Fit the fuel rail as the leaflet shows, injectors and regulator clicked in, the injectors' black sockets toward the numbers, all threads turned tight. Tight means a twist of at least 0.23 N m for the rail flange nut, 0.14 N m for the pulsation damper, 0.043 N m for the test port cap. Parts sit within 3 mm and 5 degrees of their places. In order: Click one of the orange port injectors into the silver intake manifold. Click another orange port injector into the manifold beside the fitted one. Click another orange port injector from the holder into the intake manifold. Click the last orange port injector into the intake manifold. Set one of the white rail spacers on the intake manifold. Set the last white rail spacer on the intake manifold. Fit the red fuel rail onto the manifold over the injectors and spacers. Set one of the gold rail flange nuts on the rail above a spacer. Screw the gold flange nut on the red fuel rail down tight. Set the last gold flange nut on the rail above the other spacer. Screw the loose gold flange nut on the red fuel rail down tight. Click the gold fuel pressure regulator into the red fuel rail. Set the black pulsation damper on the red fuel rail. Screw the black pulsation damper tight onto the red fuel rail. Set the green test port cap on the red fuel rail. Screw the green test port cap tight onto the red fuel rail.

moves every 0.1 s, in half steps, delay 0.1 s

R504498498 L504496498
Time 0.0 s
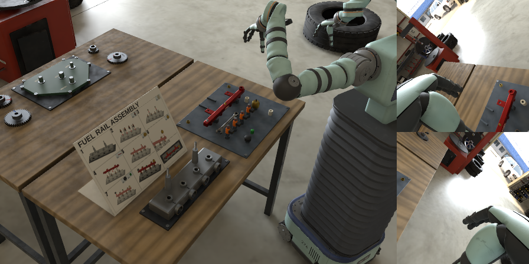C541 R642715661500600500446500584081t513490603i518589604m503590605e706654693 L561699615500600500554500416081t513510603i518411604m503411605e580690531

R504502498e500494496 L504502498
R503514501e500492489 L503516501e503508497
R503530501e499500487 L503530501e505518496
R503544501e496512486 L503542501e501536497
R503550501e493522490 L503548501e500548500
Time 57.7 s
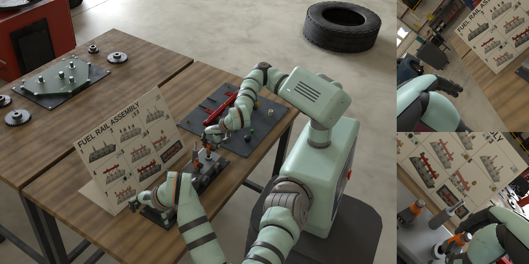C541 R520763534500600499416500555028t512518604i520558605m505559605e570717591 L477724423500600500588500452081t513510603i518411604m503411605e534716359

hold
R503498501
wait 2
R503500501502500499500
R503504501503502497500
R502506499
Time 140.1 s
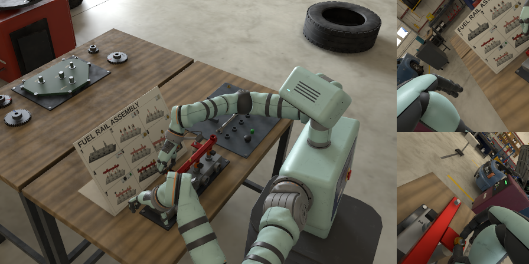C541 R482759497500600500438500421005t514526591i515550592m506537562e550730562 L477724423500600500588500452081t513510603i518411604m503411605e534716359

Rt504526483i506476481m500500497
hold
Rm500500497
hold
hold
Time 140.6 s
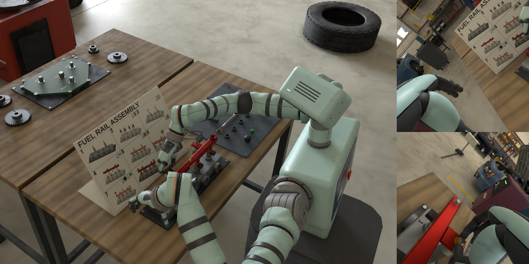C541 R482759497500600500438500422005t514526591i515551593m506537557e550730562 L477724423500600500588500452081t513510603i518411604m503411605e534716359

Ri506476480m500500498
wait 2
R503498501500514500500m500501498
R504500500500530500500
R505500502498536501500
R503500503500536500500
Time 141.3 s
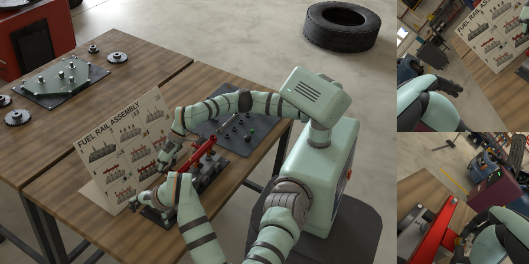C541 R482759497500600500427500431005t513527591i515551593m506538553e551729563 L477724423500600500588500452081t513510603i518411604m503411605e534716359

R503502501500534500500
R503502501500534500500
R503502503500536500500
R503502503500536500500
R503502503500536500500
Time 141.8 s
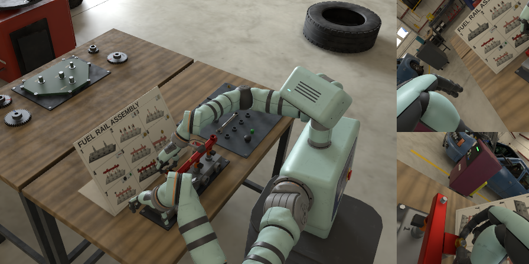C541 R483759496500600500409500459004t509527591i516550592m506538553e550726564 L477724423500600500588500452081t513510603i518411604m503411605e534716359

R503502503500538500500
R503502503500538500500t511525482
R502502504500536500500
R502502506500536500500
R502502506500538500500t514525482
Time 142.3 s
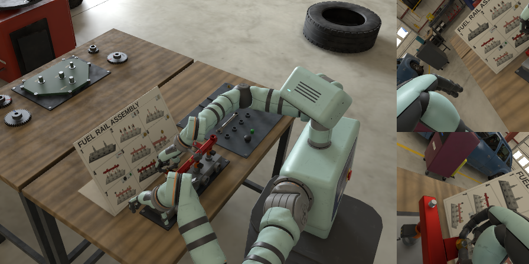C541 R483759496500600500400500491004t506527591i516550592m506538553e549722561 L477724423500600500588500452081t513510603i518411604m503411605e534716359

R502502506500538500500
R504502505500536500500t516525481i505477481
R504502505501522502500
hold
R504502505500504500500
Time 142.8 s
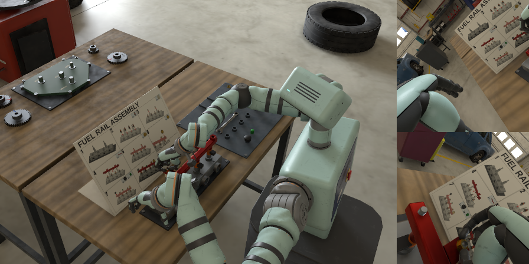C541 R482759496499600500401499516003t504528590i516550592m506538553e547719556 L477724423500600500588500452081t513510603i518411604m503411605e534716359

Rt518526480
hold
hold
R505502507t511515492i501487492
R506502508t499500500i500499500
R504500509t499499500i499501500
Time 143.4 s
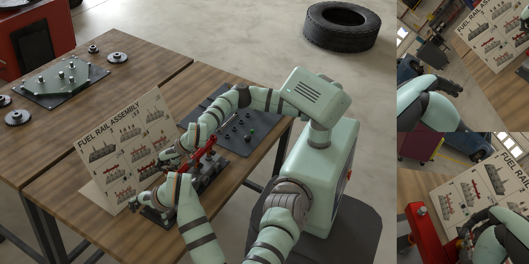C541 R482759496500600500401500517003t505528590i518550592m506538553e547718556 L477724423500600500588500452081t513510603i518411604m503411605e534716359

Rt499497500i498502500
R505496507t500496500i500502500
R505494502t500496500i500503500
Rt504496500i499505500m500499503
Rt507498501i498503500m500499506
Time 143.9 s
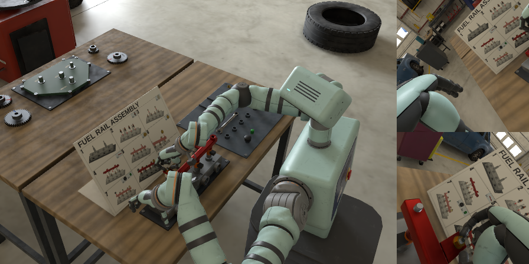C541 R483759498500600500402500518008t504524590i517553592m506538553e547718557 L477724423500600500588500452081t513510603i518411604m503411605e534716359

Rt508500501m500499506
R503496501t506501500m500500505
Rm500500504
Rt502501499
hold
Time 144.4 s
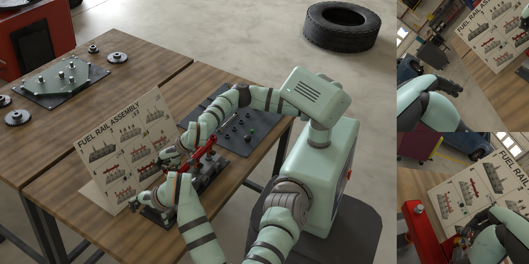C541 R483759497500600500402500518010t513524591i515555592m506536561e547718557 L477724423500600500588500452081t513510603i518411604m503411605e534716359

R504496500
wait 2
R503488501t500497500i499503499
R503480503t500496500
R505474507500502500500
R508470514
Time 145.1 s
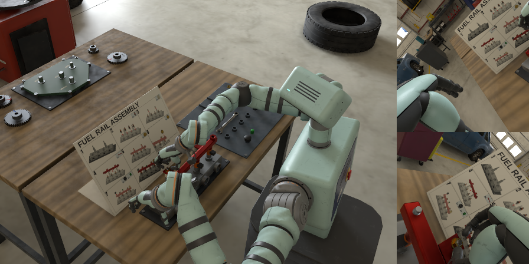C541 R483757497500600500402500518012t514522590i514557591m506536562e547717557 L477724423500600500588500452081t513510603i518411604m503411605e534716359

R515472535500504500500i500501500
R524480559500508500500
R531490580500510500500
R534496594500510500500
R539502599499512498500
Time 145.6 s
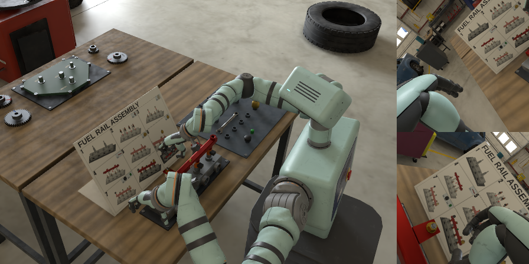C541 R487751510499600500403499523015t514520590i514559591m506536562e552714568 L477724423500600500588500452081t513510603i518411604m503411605e534716359

R539506599499512498500
R537508600502512499500
R537510600502512499500e558516564
R536512598500512500500
R537512600500512500500
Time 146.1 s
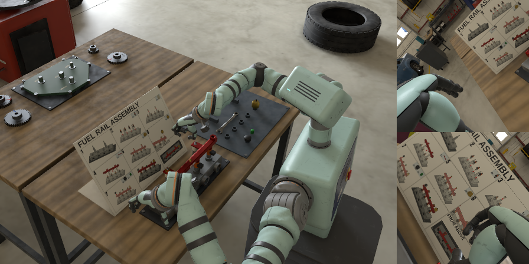C541 R497754537499600500406499534015t514520590i514559591m506536562e566716588 L477724423500600500588500452081t513510603i518411604m503411605e534716359

R537514600501512497500
R538514597501512497500
R538514597500512500500
R536514598500512500500
R536514598502512499500
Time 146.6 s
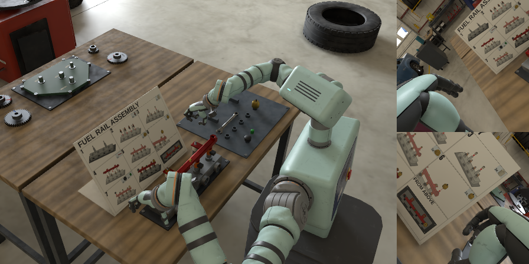C541 R506758564500600499410500544015t514520590i514559591m506536562e586718602 L477724423500600500588500452081t513510603i518411604m503411605e535716359

R536516598502512499500
R536518598500512500500
R535516596500512500500
R535516596502512499500
R538518597500512500500
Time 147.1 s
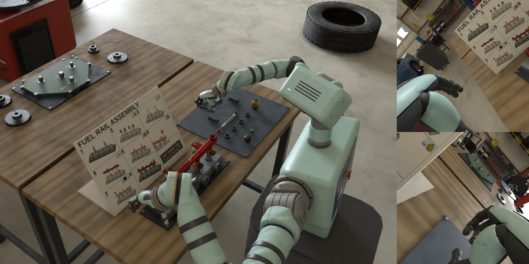C541 R515763591500600499416500554015t514520590i514559591m506536562e605719608 L477724423500600500588500452081t513510603i518411604m503411605e535716359

R538518597500512500500
R535518596502512499500
R535518596503512501500
R535520596501512502500
R535520596500512500500
